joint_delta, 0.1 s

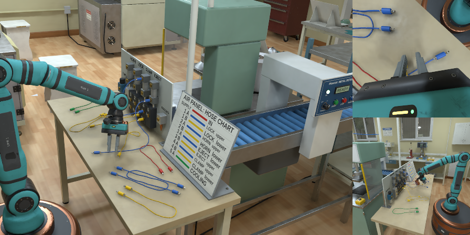R joints 15 -7 126 -19 77 -44, 445 -172 42, -33 -24 -91, -59 81 0, 24. Camera -534 -1411 984, 68 59 -44, 68 -73 5

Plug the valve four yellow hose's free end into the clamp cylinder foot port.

R502527484498489502500
